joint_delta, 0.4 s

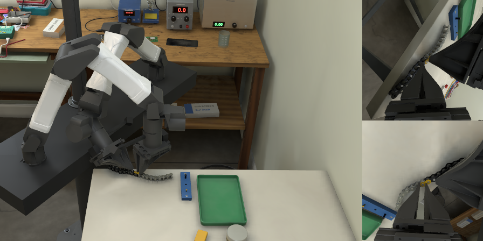R joints 39 26 108 47 90 -33, 321 -122 29, 0 -1 -100, -95 31 0, 10. L joints 78 48 86 25 136 -18, 285 -123 24, 76 -9 -65, 65 9 75, 0. Camera 972 -911 1000, -43 67 -60, 82 57 5

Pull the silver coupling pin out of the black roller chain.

R500502502496501500500 L500500500501500500500
